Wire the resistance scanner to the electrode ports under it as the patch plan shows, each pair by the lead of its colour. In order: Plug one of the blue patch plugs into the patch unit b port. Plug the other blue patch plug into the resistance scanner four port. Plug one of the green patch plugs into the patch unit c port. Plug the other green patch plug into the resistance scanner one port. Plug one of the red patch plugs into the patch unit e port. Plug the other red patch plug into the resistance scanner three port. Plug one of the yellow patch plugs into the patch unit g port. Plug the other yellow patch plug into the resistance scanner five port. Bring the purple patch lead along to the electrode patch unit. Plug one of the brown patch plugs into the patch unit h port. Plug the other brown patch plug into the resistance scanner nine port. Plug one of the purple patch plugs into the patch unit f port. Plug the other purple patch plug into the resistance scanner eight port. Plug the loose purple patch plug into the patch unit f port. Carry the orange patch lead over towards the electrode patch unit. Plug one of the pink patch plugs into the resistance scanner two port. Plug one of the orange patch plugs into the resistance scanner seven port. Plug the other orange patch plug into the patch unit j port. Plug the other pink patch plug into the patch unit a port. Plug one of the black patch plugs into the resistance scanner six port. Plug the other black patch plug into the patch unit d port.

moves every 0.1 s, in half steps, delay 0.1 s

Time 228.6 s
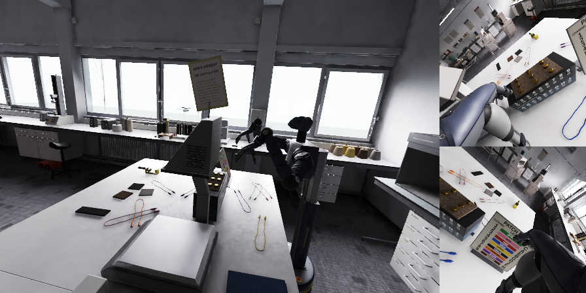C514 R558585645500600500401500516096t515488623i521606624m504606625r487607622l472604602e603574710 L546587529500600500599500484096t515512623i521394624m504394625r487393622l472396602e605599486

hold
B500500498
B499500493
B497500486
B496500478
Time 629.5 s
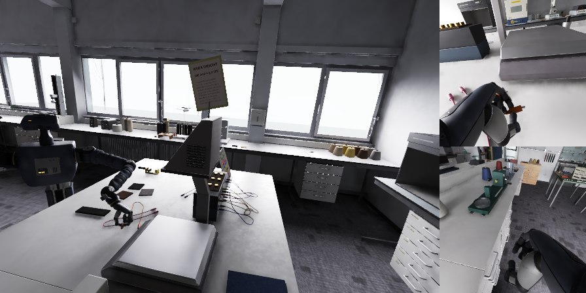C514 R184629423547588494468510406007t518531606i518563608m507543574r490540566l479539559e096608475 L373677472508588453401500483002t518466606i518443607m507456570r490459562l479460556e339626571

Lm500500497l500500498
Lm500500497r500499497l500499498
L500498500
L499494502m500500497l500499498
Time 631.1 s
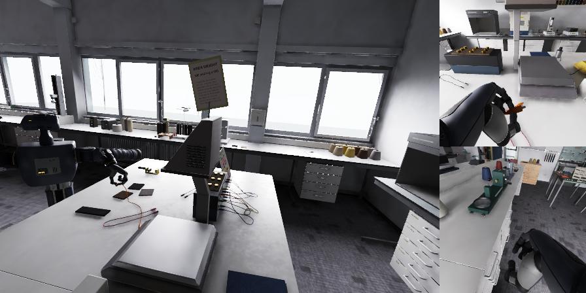C514 R184629423548588494468510406007t518531606i518563608m507543574r490540566l479539559e096608475 L356624497509581442401500484001t518466606i519444607m507455563r490457556l478458551e340611596

L461402560487502502500m500500499
L458406565485502505500
L454412571482502506500
L453414572480502506500
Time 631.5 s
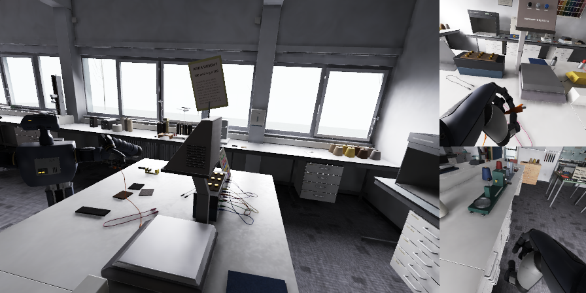C514 R184629423547588494468510406007t518531606i518563608m507543574r490540566l479539559e096608475 L347603511507575434401497485001t517466607i520444608m507455562r490457556l478458551e338607605

L452414571480502506500
L454410568481502505500
L459404559482502503500e493480512
L467398550482502503500
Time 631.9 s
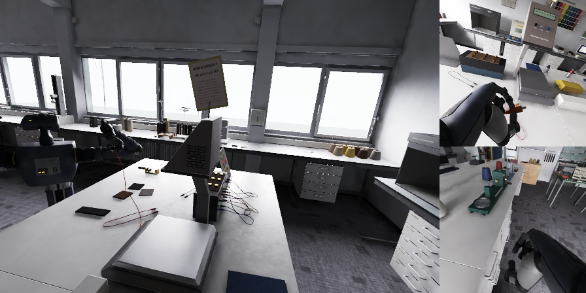C514 R184629423548588494468510406007t518531606i518563608m507543574r490540566l479539559e096608475 L337584525505564424401492487001t517466607i520444608m507455562r490457556l478458551e335605614

L474392538483502501500
L479394530484502500500
L487406518482500498500
L494422510480498497500e501470479
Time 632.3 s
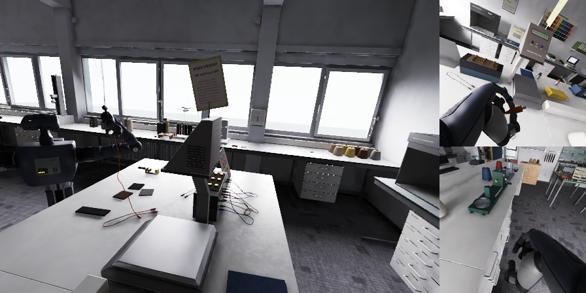C514 R184629423547588494468510406007t518531606i518563608m507543574r490540566l479539559e096608475 L332561533503554416401490490001t517466607i520444608m507455562r490457556l478458551e335598609

L497436505480498497500e496474495
L498444503482500498500t502493496i500507496
L501452503487500499500t502496498i499505498
L502460501491498499500m500500501e496480495
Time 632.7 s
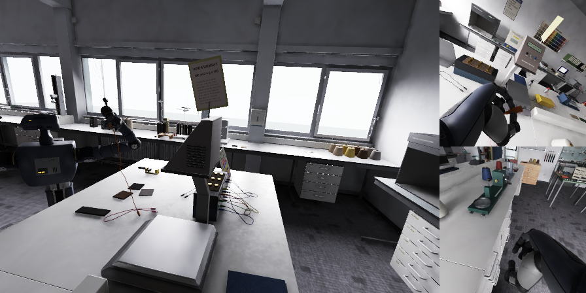C514 R184629423548588494468510406007t518531606i518563608m507543574r490540566l479539559e096608475 L331547534505542409401490490001t518466607i519444608m507455562r490457556l478458551e335592606

L499466497494498499500i500504498l501500501e494478499
L498470499496500500500e496482495
L499472502e497484493
L500476500e496482495
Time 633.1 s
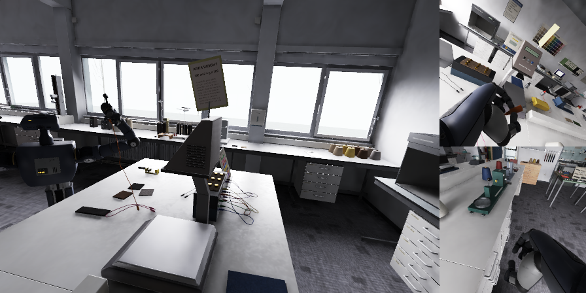C514 R184629423548588494468510406007t518531606i518563608m507543574r490540566l479539559e096608475 L331539534505538408401490490002t518466607i518443609m507455563r490457556l478458551e334588604

L500476500e495482497
L500474500e493480496
L500470500e492478498
L500464500e489472498
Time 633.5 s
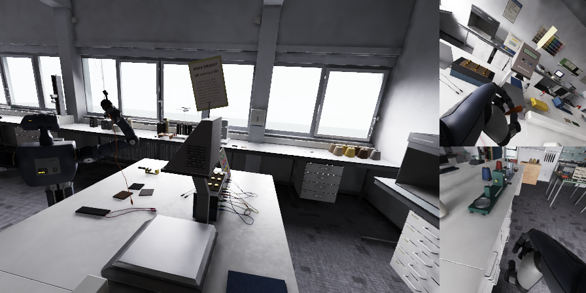C514 R184629423547588494468510406007t518531606i518563608m507543574r490540566l479539559e096608475 L331534534505539408401490490002t519466607i518443609m507455563r490457556l478458551e333583603

L499460502e488468493
L499456502
L500450500498498499500
L501450498
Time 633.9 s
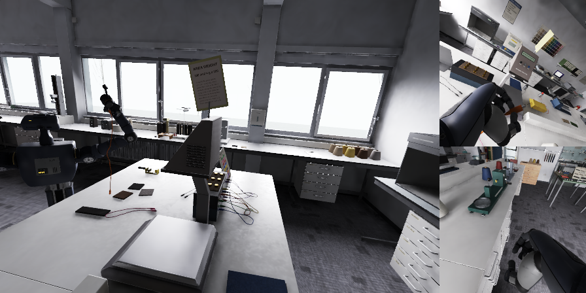C514 R184629423547588494468510406007t518531606i518563608m507543574r490540566l479539559e096608475 L331525534505539408401490490002t519466607i518443609m507455563r490457556l478458551e330577601

L498458499
L500470500
L500484500
hold
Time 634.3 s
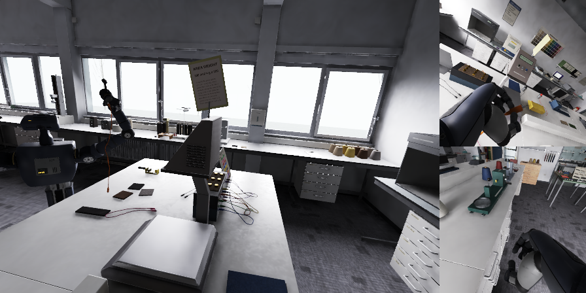C514 R184629423548588494468510406007t518531606i518563608m507543574r490540566l479539559e096608475 L331516534506538408401490490002t519466607i518443609m507455563r490457556l478458551e328570598

L502500501
hold
hold
hold
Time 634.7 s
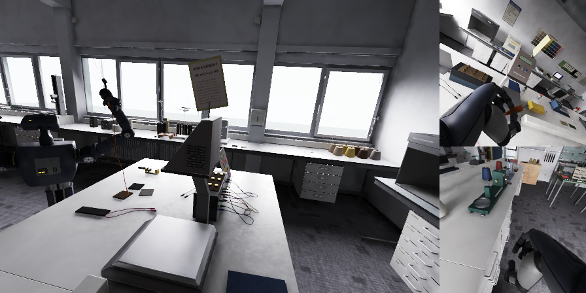C514 R184629423547588494468510406007t518531606i518563608m507543574r490540566l479539559e096608475 L331516534506538408401490489002t519466607i518443609m507455563r490457556l478458551e328569597

hold
hold
hold
hold
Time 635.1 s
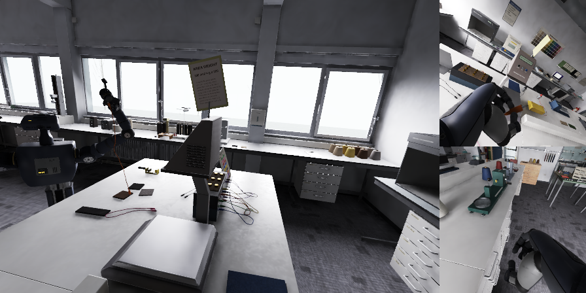C514 R184629423547588494468510406007t518531606i518563608m507543574r490540566l479539559e096608475 L331516534506538408401490489002t519466607i518443609m507455563r490457556l478458551e328570597

Lt500496498i501505497
hold
hold
hold
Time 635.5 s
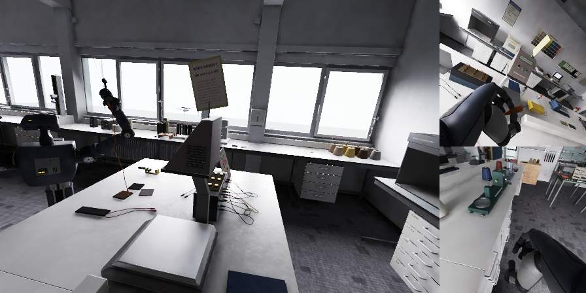C514 R184629423547588494468510406007t518531606i518563608m507543574r490540566l479539559e096608475 L331516534506538408401490489002t518466606i518444608m507455563r490457556l478458551e328570597

hold
hold
hold
hold
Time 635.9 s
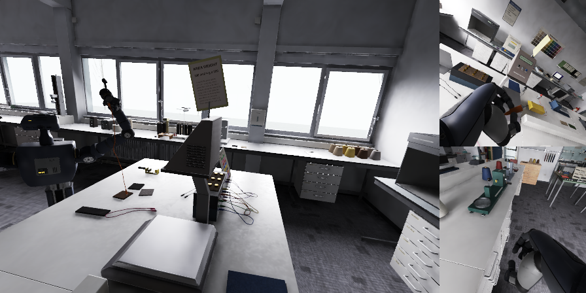C514 R184629423547588494468510406007t518531606i518563608m507543574r490540566l479539559e096608475 L331516534506538408401490489002t518466606i518444608m507455563r490457556l478458551e328570597

hold
hold
hold
hold
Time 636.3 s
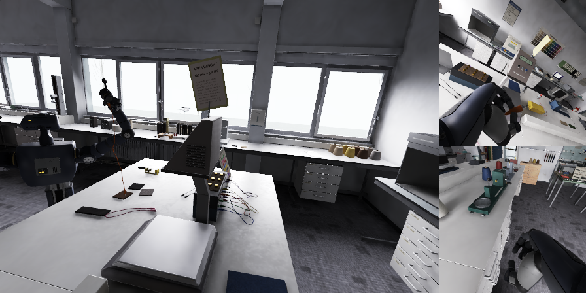C514 R184629423547588494468510406007t518531606i518563608m507543574r490540566l479539559e096608475 L331516534506538408401490489002t518466606i518444608m507455563r490457556l478458551e328570597

hold
B500500505
B500500513
B501500524
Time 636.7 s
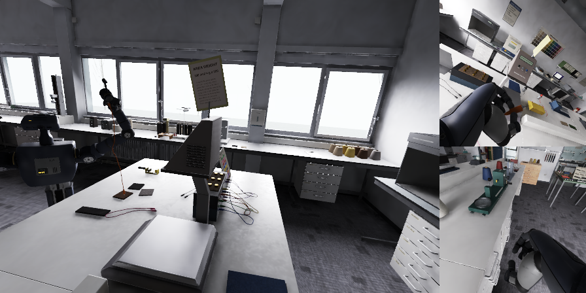C514 R185629423548588494469510405007t518531606i518563608m507543574r490540566l479539559e096608475 L331516535507538408401490489002t518466606i518444608m507455563r490457556l478458551e327570598

B501500532
R504500501 L503500502 B500500539
B499500546
B499500555
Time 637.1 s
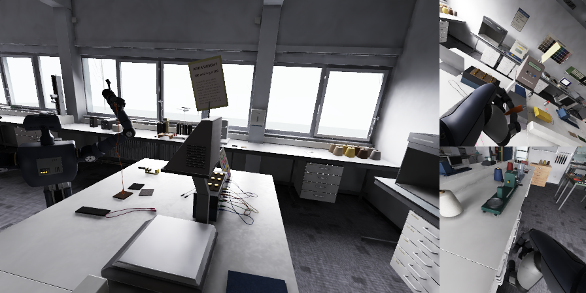C514 R201629422548588499479510403007t518531606i518563608m507543574r490540566l479539559e105608465 L335516548516538409403490478002t518466606i518444608m507455563r490457556l478458551e324570609

L498500506 B500500561
R501498501 B500500567
B499500571
R503500500 B499500575
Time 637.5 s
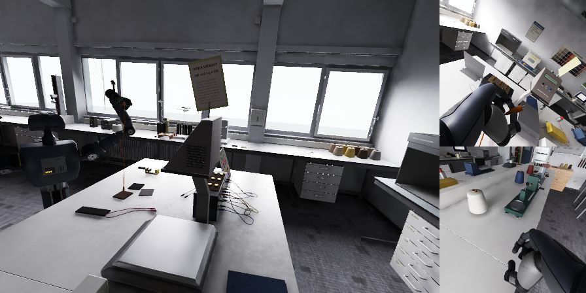C514 R229629425547588508498510401007t518531606i518563608m507543574r490540566l479539559e126608449 L336516575533538414409490460002t518466606i518444608m507455563r490457556l478458551e315570631

B499500578
B499500580
B499500582
B499500582
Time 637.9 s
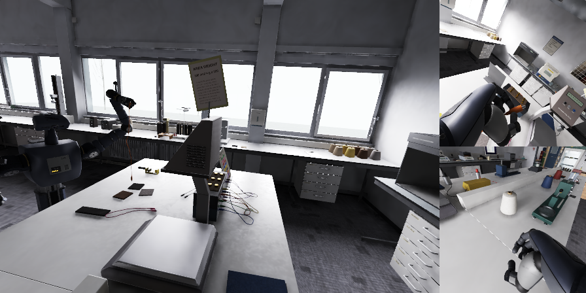C514 R262629435544588519522510403007t518531606i518563608m507543574r490540566l479539559e155608435 L330516606553538424421490440002t518466606i518444608m507455563r490457556l478458551e297570655

B499500581
B499501579
B498501577
B498501573
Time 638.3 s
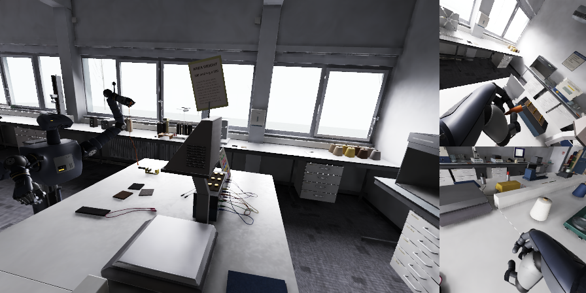C514 R293629454538588529545510411007t518531606i518563608m507543574r490540566l479539559e190608428 L317516636570538439438490422002t518466606i518444608m507455563r490457556l478458551e273570676

B499501569
B499501563
B499501555
R498500498 B499501549
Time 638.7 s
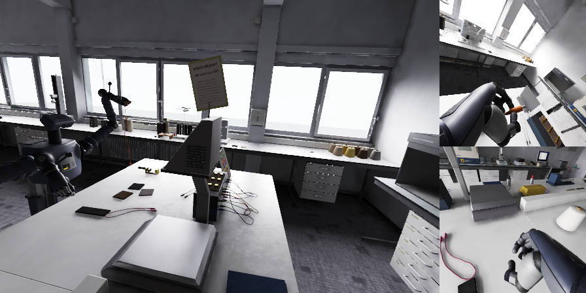C514 R314629475531588536562510422007t518531606i518563608m507543574r490540566l479539559e219608428 L301516658581538454455490411002t518466606i518444608m507455563r490457556l478458551e249570689

L500498498 B499501541
Lt499496499i501505497 B499501533
B499501525
R500500498 L502500498 B499501517
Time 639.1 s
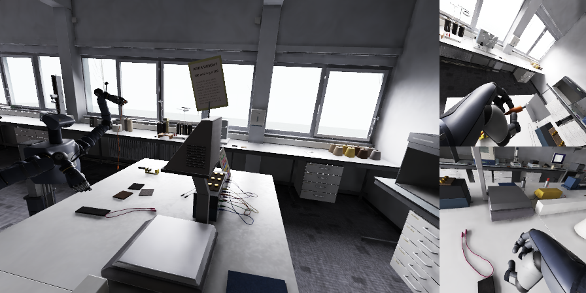C514 R323629489527588540570510430007t518531606i518563608m507543574r490540566l479539559e237608432 L290516669585538464465490407002t518466607i518444608m507455563r490457556l478458551e233570694

R498500496 L502500496
hold
R500500498
hold
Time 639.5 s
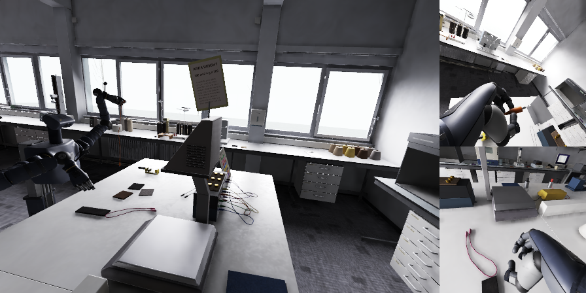C514 R325629491526588540572510431007t518531606i518563608m507543574r490540566l479539559e240609433 L288516671586538466467490406002t517467607i519444608m507455563r490457556l478458551e229570695

hold
hold
B500500500
hold
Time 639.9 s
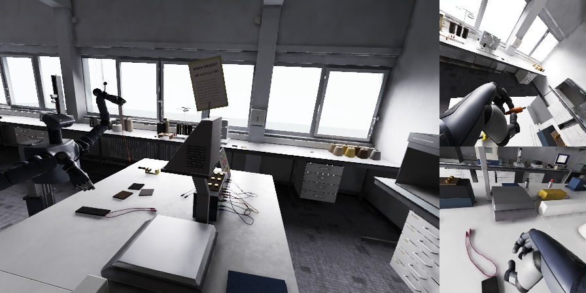C514 R325629491526588540572510431007t518531606i518563608m507543574r490540566l479539559e240608433 L288516671586538466467490406002t517467607i519444608m507455563r490457556l478458551e229570695

R502500500500502500500
R511508509496510498500
R526520523492522495500
R550534542489534493500 Lt501495498
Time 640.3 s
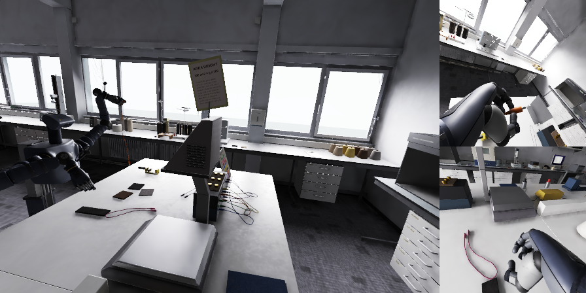C514 R327630492529588537568508427007t518531606i518563608m507543574r490540566l479539559e242607433 L287516670586538466467490406002t517467607i519444608m507455563r490457556l478458551e229570695

R572544556489540491500
R586548562493538493500
R590546560496532498500e625454588
R590546558500528500500e612470595
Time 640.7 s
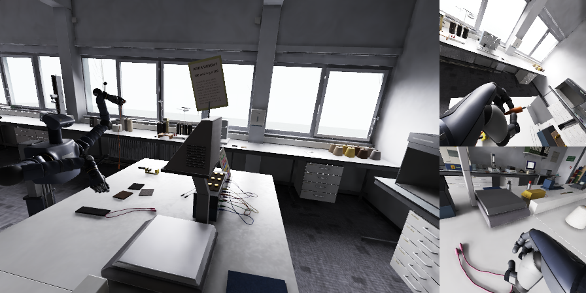C514 R343640503541588522546500411007t518531606i518563608m507543574r490540566l479539559e266594444 L288516671586538466467490406002t517467607i519444608m507455563r490457556l478458551e229569695

R588546558500526498500
R590546558500526498500
R592546558500526500500
R592546558500526500500
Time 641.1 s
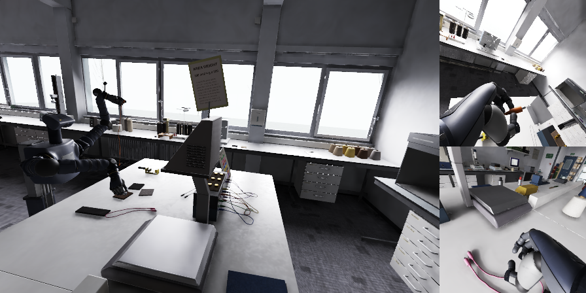C514 R363650515545588513527500404007t518531606i518563608m507543574r490540566l479539559e289591466 L287516671586538466467490406002t517467607i519444608m507455563r490457556l478458551e229569695

R589548556500526500500
R579556551502532498500
R570566544502536498500
R553564534500534498500
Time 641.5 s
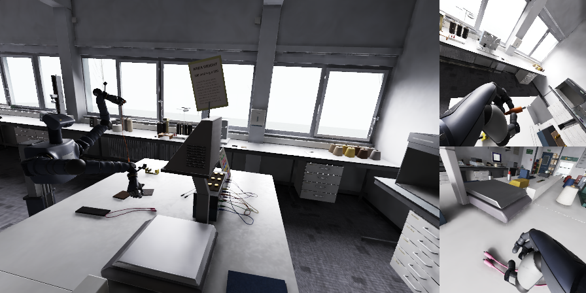C514 R381662527546589503505500400007t518531606i518563608m507543574r490540566l479539559e303600492 L288516671586538466467490406002t517467607i519444608m507455563r490457556l478458551e229569695

R538554524500530500500 Lt502495497i501504498
R521534512500518500500
R508512503
R500498496500502498500
